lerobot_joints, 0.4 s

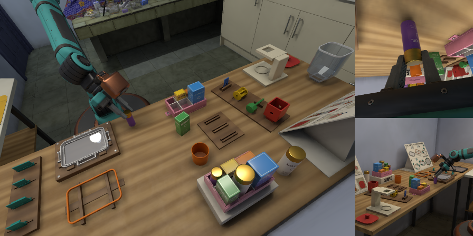R joints -3 -26 136 35 40 -55, 486 108 884, 52 40 -75, -61 79 0, 27. Camera 1004 114 1361, -61 24 -76, 46 88 -10
{"j1.pos": -3.4, "j2.pos": -26.4, "j3.pos": 135.9, "j4.pos": 35.4, "j5.pos": 40.1, "j6.pos": -55.5, "grip.pos": 25}

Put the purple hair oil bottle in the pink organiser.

{"j1.pos": -3.4, "j2.pos": -27.1, "j3.pos": 133.9, "j4.pos": 33.9, "j5.pos": 42.1, "j6.pos": -53.4, "grip.pos": 0}
